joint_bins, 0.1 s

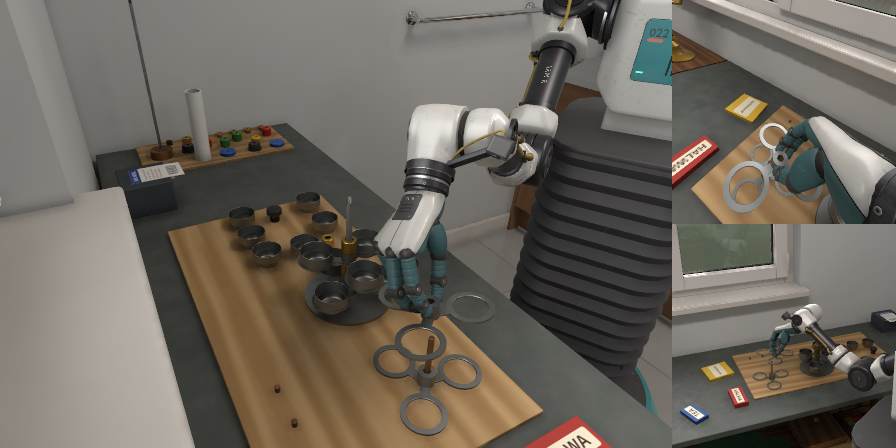R joints 48 -3 78 6 -79 24, 685 -163 922, 10 38 -92, 97 -24 0, 16, tips 14 32 124, 24 64 125, 6 62 124, -10 41 57, -22 41 52. Torso joints 304. Base. Camera 1136 -1 1320, -71 -48 -52, -56 83 0

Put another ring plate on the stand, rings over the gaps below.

126 131 143 128 116 133 4 128 128 128 128 128 128 128 128 128 128 128 128 128 128 128 128 128 128 128
